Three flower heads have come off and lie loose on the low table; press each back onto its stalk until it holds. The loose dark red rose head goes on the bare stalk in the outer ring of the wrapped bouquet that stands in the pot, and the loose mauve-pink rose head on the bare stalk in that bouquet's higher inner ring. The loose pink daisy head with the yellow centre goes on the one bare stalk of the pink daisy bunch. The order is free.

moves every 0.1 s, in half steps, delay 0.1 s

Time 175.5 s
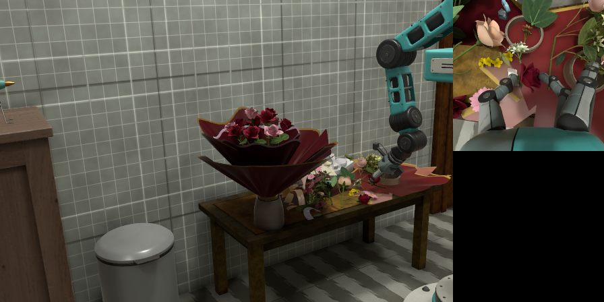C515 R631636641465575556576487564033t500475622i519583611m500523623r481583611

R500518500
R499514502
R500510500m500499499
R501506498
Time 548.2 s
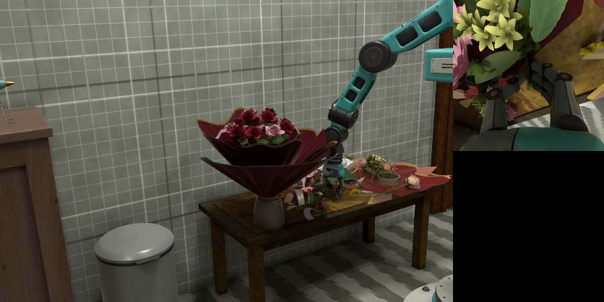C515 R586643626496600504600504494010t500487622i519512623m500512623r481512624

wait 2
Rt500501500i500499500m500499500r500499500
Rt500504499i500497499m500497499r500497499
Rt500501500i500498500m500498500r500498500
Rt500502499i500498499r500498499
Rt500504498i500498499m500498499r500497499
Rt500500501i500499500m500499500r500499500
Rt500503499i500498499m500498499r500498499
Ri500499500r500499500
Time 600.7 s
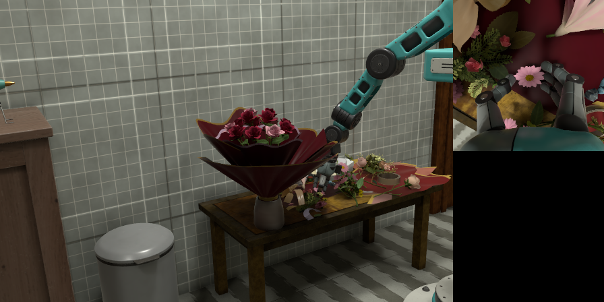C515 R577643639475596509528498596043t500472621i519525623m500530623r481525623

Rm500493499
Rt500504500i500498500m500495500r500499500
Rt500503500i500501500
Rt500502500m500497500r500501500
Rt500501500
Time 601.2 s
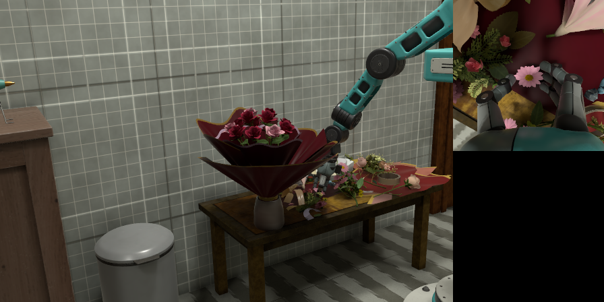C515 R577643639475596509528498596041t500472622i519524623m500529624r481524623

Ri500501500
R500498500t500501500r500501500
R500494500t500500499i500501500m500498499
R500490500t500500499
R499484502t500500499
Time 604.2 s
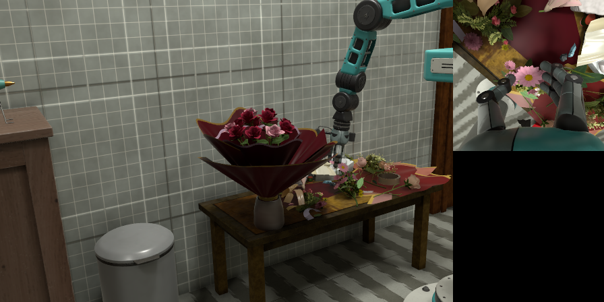C515 R593615638486599502516500599040t500472622i519524623m500528624r481524623

R534496497498494493500
R530498496498496493500
R526500497497496495500
R519502499497496495500
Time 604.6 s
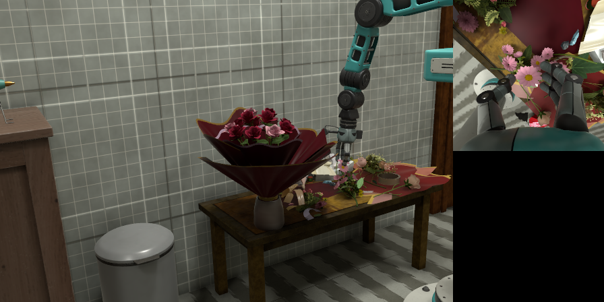C515 R601614637491600500512501599041t500472622i519524623m500528624r481524623

R515504500497496495500
R511504499499496498500
hold
hold
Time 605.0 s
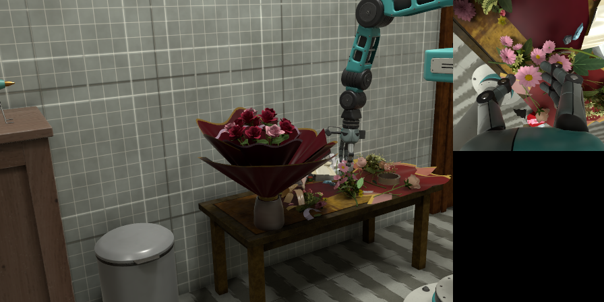C515 R604615637493600498509502600041t500472622i519524623m500528624r481524623

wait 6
R504500501
R508498500
R510498501
R510498503
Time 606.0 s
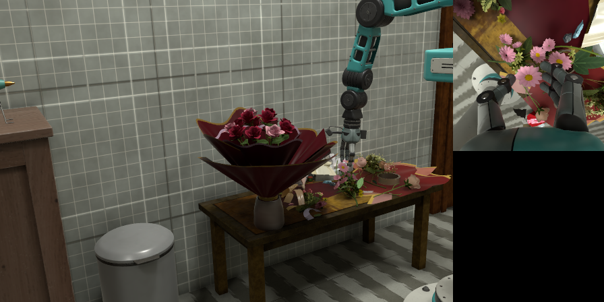C515 R605614637493600498509502600041t500472622i519524623m500528624r481524623

hold
R500500500
hold
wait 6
R498506499
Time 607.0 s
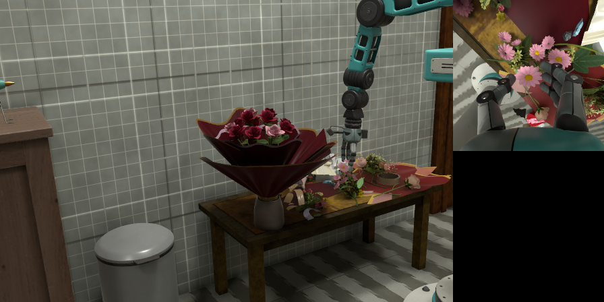C515 R606614637493600498509502600041t500472622i519524623m500528624r481524623

R494510498
R494514498
R498516499
R500514500
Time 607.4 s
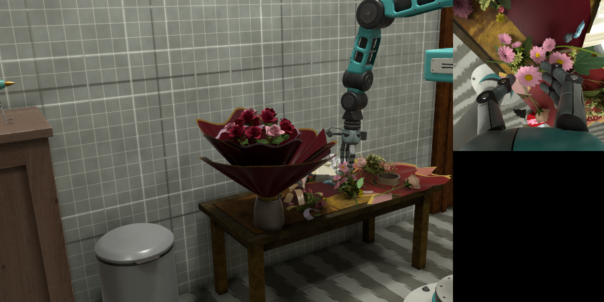C515 R605616637493600498509502600041t500472622i519524623m500528624r481524623

R500512500
R500508500
hold
hold
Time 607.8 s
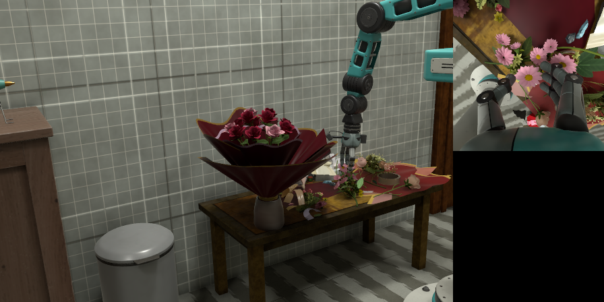C515 R605619637493600498509502600041t500472622i519524623m500528624r481524623

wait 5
R499502502
R499504502
R500506500
R500506500
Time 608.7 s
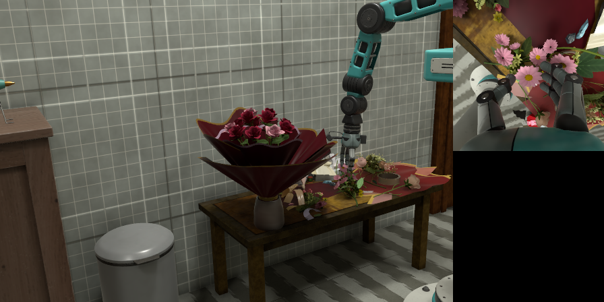C515 R605620637493600498509502600041t500472622i519524623m500528624r481524623

hold
R500502500
R500502500
R500504500
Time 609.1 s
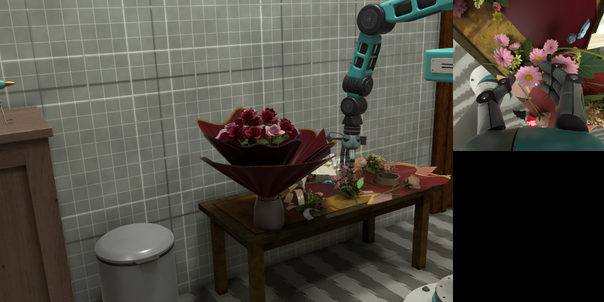C515 R605620637493600498509502600041t500472622i519524623m500528624r481524623

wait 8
Rt500501500m500499500
Rt500501500m500499500
Rt500499500m500501500
Ri500501500r500501500
Rt500498500i500502500m500502500r500502500
Rt500498500i500503500m500502500r500503500
Rt500495500i500505500m500505500r500505500
Rt500494500i500508500m500506500r500508500
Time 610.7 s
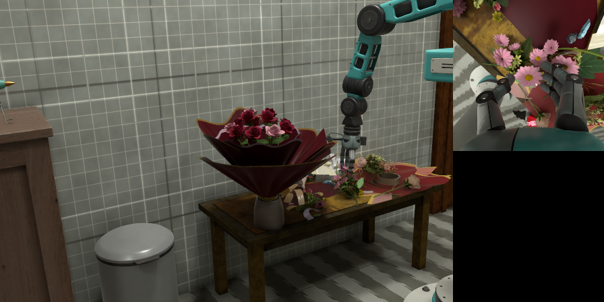C515 R605621637493600498509502600044t500471622i519526623m500530624r481526623

Rm500504499
hold
Rm500500499
hold
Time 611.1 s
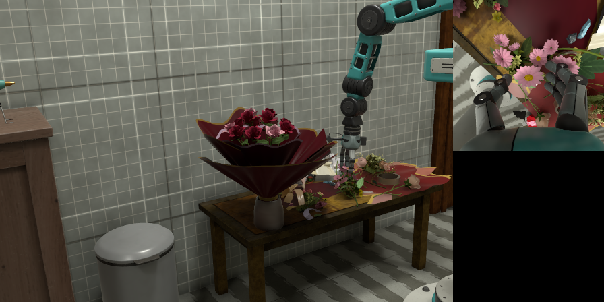C515 R605621637493600498509502600054t500465622i519533623m500534623r481533623

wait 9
R500494500
R500486500
R498478499
R500474500
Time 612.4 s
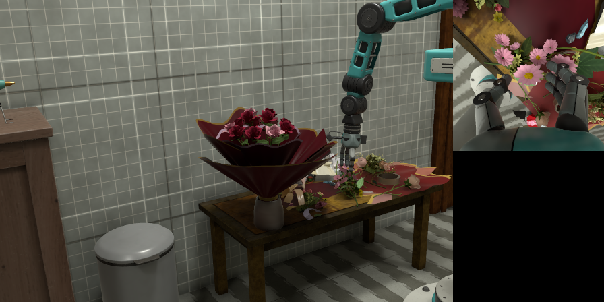C515 R605619637493600498509502600054t500465622i519533623m500534623r481533623

R500482500
hold
hold
hold
R501498504504500499500t500503499i500496500m500496500r500496500
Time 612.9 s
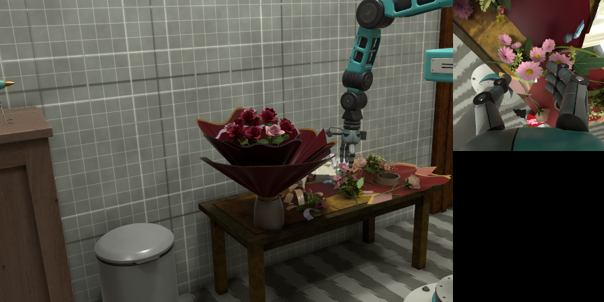C515 R605616637493600498509502600054t500465622i519533623m500534623r481533623

R500494508507500498500t500507499i500493500m500493500r500493500
R499494510504500499500t500510499i500490500m500490500r500490500
R500498513t500512500i500488500m500488500r500488500
R502502515i500493500m500492500r500493500
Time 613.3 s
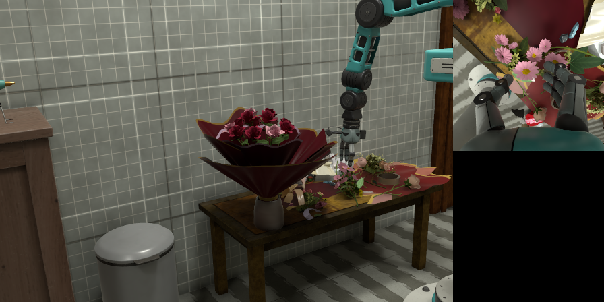C515 R605615638494600501509499600044t500470621i519528623m500529623r481528623

R502504513t500507499m500497500
R502506509t500500501
R500506506t500502500i500497500m500497500r500497500
R501506504t500504500m500498500r500498500
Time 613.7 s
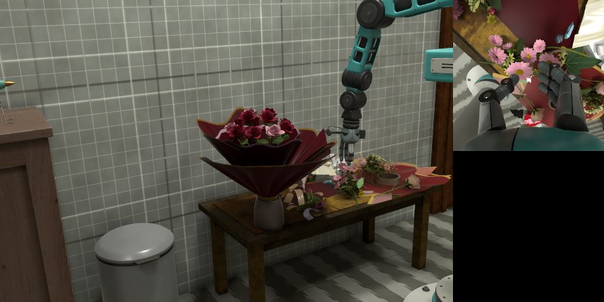C515 R605616641494600501509499600029t500478621i519521623m500522623r481521623

R499506502t500516495i500492498m500492498r500492498
R500506500t500502500i500498500m500499500r500498500
R498506499t500504499i500497500m500498500r500497500
Rt500495502i500502501m500501501r500501501
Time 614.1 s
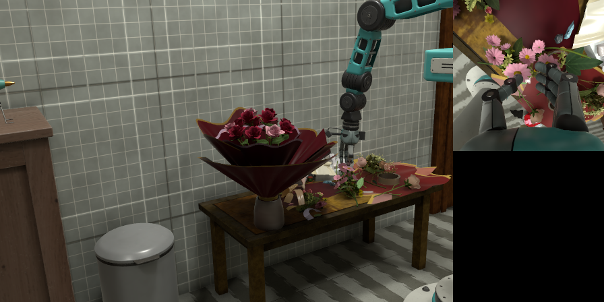C515 R605617642494600501509499600016t500486620i519516622m500517622r481516622

R500502500r500501501
hold
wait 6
R500502500
R500504500
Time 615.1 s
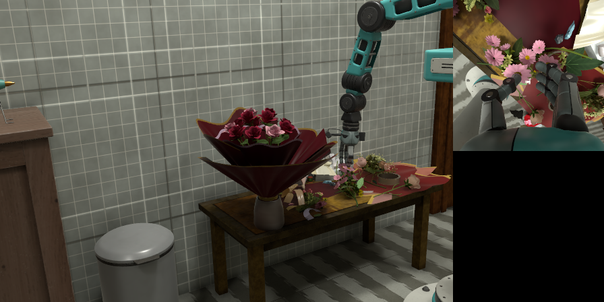C515 R605618642494600501509499600022t500481622i519518623m500518623r481518623

R500506500
R500506500
R500506500
R500508500
hold
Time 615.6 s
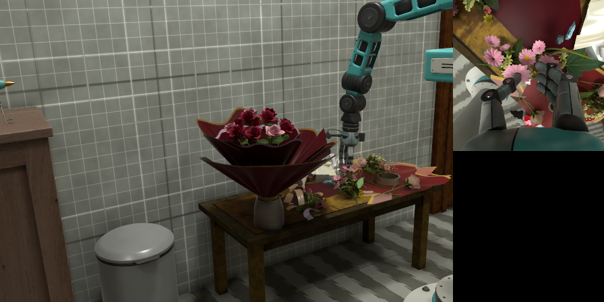C515 R605618642494600501509499600022t500481621i519518623m500518623r481518623

R501508498
hold
Rt500499501
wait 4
Rt500498502
hold
hold
R500510500
R500512500t500497502
R502514499
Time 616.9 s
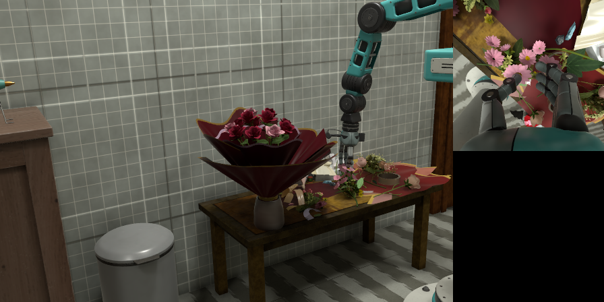C515 R604618642493600501509500600022t500481622i519518623m500518623r481518623

Rt500498501
R501512498
Rt500497501
hold
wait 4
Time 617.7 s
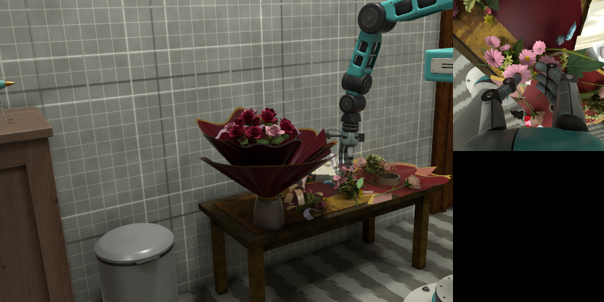C515 R604619642493600501509500600022t500481621i519518623m500518623r481518623

hold
R502512499
hold
R502514499t500497502
hold
Rt500496502
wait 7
R503510497
R503506497
R502502499
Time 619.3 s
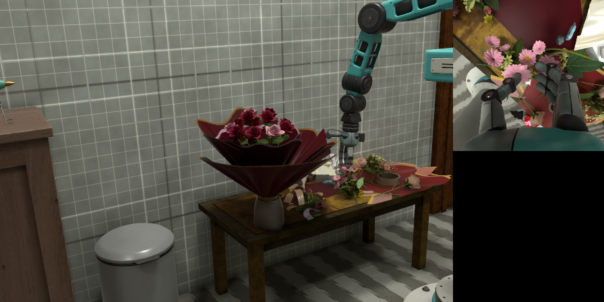C515 R605619642493600501509500600022t500481622i519518623m500518623r481518623

R502498499
R502496499
R501494498t500499500
Rt500502499
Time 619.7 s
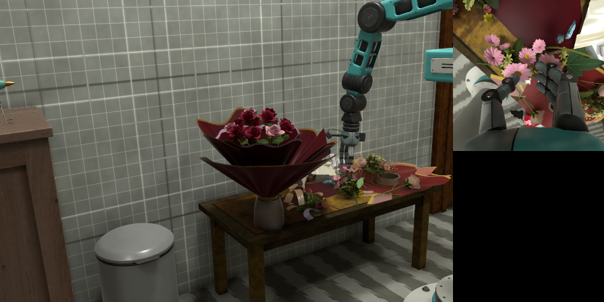C515 R605618642494600501509499600025t500478623i519518623m500518623r481518623

hold
hold
Rt500502499
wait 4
R499492502498500501500t500497500i500503500m500503500r500503500
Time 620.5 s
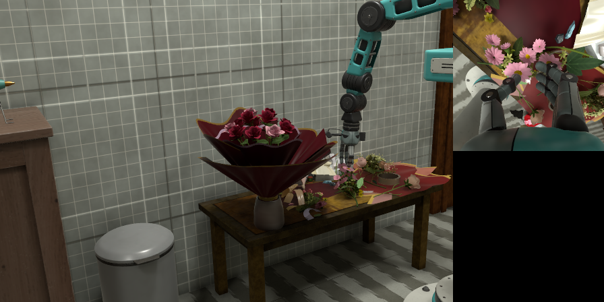C515 R605617642494600501509499600022t500481622i519518623m500518623r481518623

R500484500494500500500t500493500i500507500m500507500r500507500
R499486496t500490500i500510500m500510500r500510500
R499492489t500488500i500512500m500512500r500512500
R500500485t500489500i500511500m500510500r500511500
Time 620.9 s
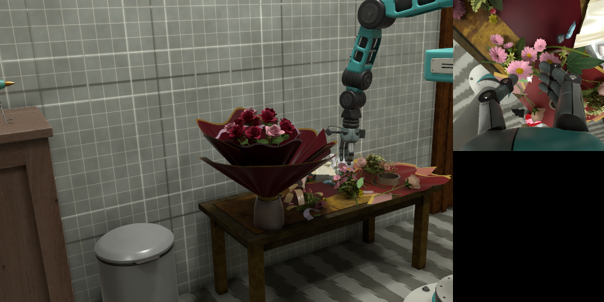C515 R605615641494600499509502600035t500475622i519524623m500525623r481525624

R498504485m500507500
R498504485
R498504487
R500506494
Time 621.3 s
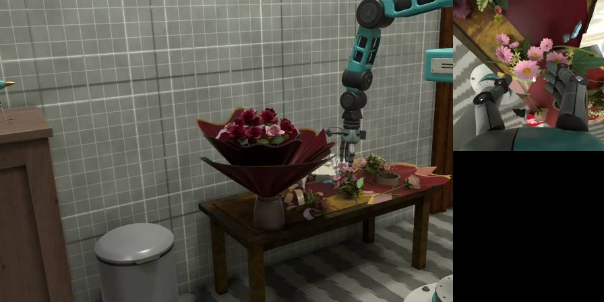C515 R605615638494600499509502600052t500466622i519533623m500533623r481533623

R501508498
R500508500
R500506500
hold
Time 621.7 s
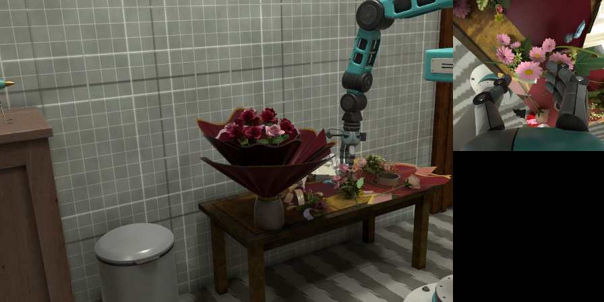C515 R605617637494600499509502600053t500465622i519533623m500533623r481534623

hold
R500500500
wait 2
R500506500
R500512500
R500512500
R500512500
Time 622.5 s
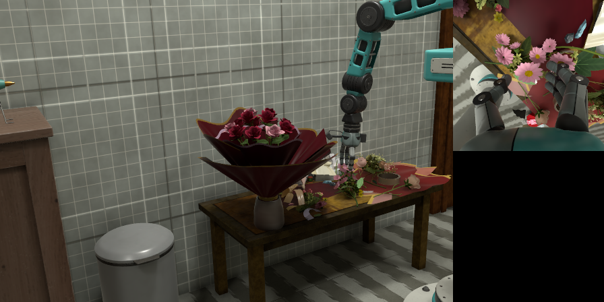C515 R605619637494600499509502600053t500465622i519533623m500533623r481534623

R500510500
R500508500
hold
R500502500
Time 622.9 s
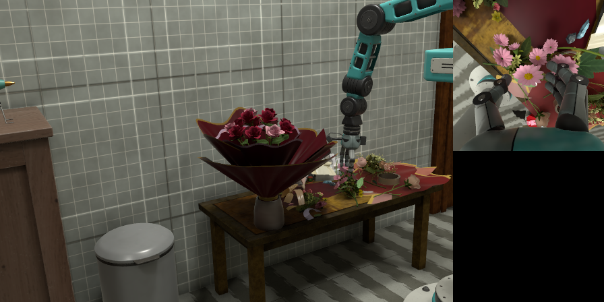C515 R605621637494600499509502600053t500465622i519533623m500533623r481534623

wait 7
Rt500501500i500499500m500499500r500499500
Rt500505500i500495500m500495500r500495500
R500502500
Rt500505500i500495500m500495500r500495500
Rt500502500i500499500m500499500r500499500
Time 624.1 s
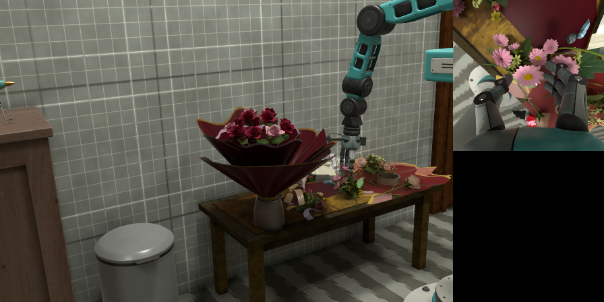C515 R605621637494600499509502600047t500468622i519531623m500530623r481531624

Rt500505499i500498500m500497500r500498499
Rt500506499
Rt500508498i500497499m500495499r500497499
Rt500507499i500497499m500494499r500497500
Ri500497499m500493499
Rr500498500
Ri500498500m500492499
Rt500504500m500494500
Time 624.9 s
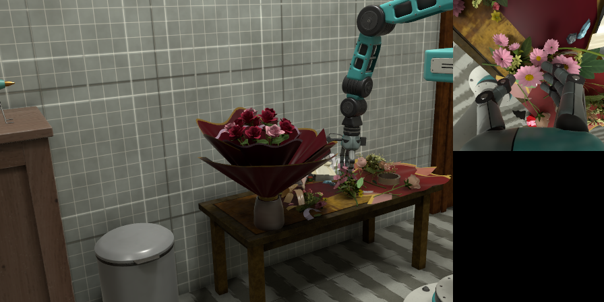C515 R605621637494600499509502600042t500472621i519525622m500529623r481525623

Rt500503500i500500501m500495500
Rt500502500m500496500r500501500
Rt500501500i500501501m500497500
Ri500501500
hold
Rt500501500
Ri500501500r500501501
hold
R500498500r500501500
Rt500501500m500498500
R500498500
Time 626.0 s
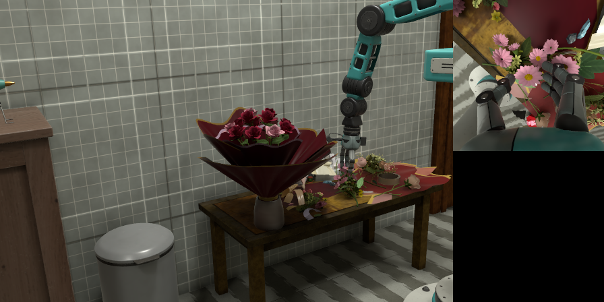C515 R605621637494600499509502600042t500471622i519527623m500529623r481527623

R500496500
R500496500
R500496500
hold
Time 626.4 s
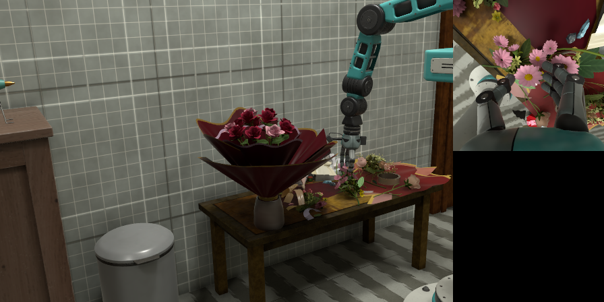C515 R605620637494600499509502600042t500471622i519527623m500529624r481527623

hold
hold
hold
hold
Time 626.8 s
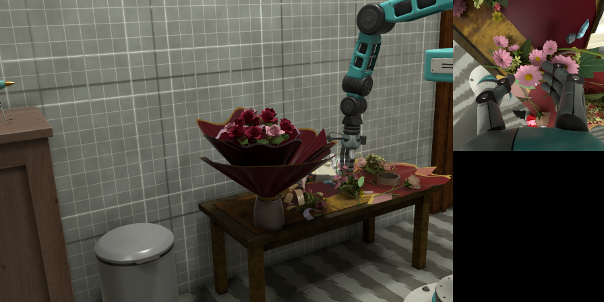C515 R605620637494600499509502600042t500471622i519527623m500529624r481527623

hold
hold
R500498500
R500496500
R500494500
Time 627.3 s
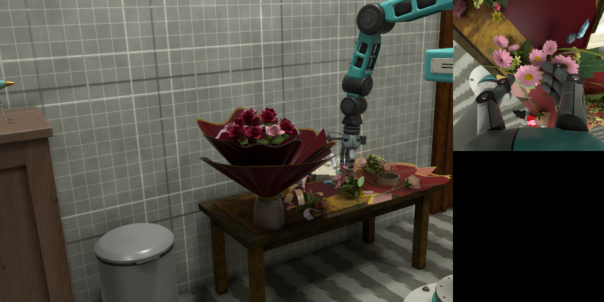C515 R605620637494600499509502600042t500471622i519527623m500529624r481527623

R500494500
R498494501
R498494501
hold
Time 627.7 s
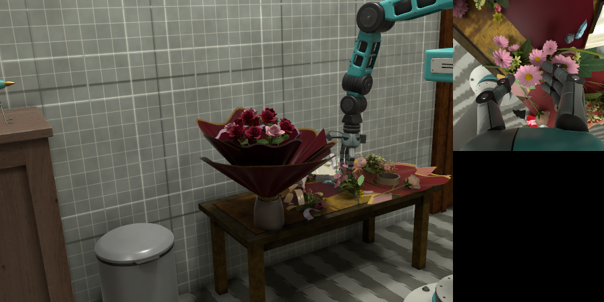C515 R604619637494600499509502600042t500471622i519527623m500529624r481527623

R500496500
hold
hold
hold
